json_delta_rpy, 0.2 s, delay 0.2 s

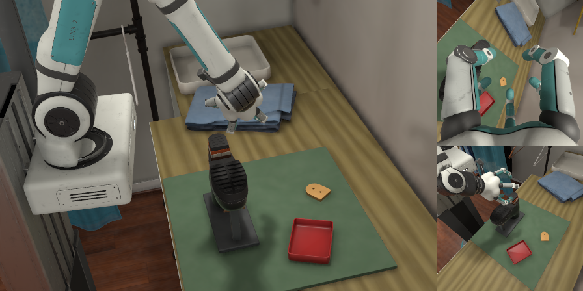R 418 201 1209, 5 78 -62, 99 -10 -5, 83, tips 0 -52 147, 46 -15 147, 29 39 147, -28 39 147, -46 -15 147. Base. Camera 346 -1036 1988, 1 81 -59, 99 -8 -9

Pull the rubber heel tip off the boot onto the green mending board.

{"arm": {"position": {"x": -19.2, "y": 7.0, "z": -17.1}, "rotation": {"roll": -5.2, "pitch": -1.8, "yaw": 10.1}, "grip": 0.49, "thumb": {"thumb_x": 0.0, "thumb_y": -1.3, "thumb_z": 1.4}, "index": {"index_x": 6.0, "index_y": -2.4, "index_z": 1.4}, "middle": {"middle_x": 3.8, "middle_y": 5.5, "middle_z": 1.9}, "ring": {"ring_x": -3.7, "ring_y": 5.1, "ring_z": 1.9}, "little": {"little_x": -6.1, "little_y": -1.7, "little_z": 1.9}}}
